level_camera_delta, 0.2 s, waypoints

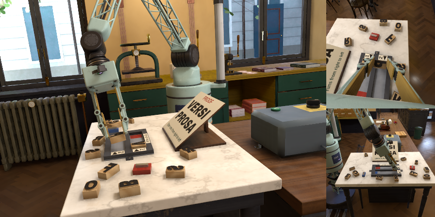R -189 268 891, 22 86 -46, -97 15 -19, 50. Base. Camera 356, -2 23 97, 100 8 0

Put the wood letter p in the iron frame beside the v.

R498506494500502501494
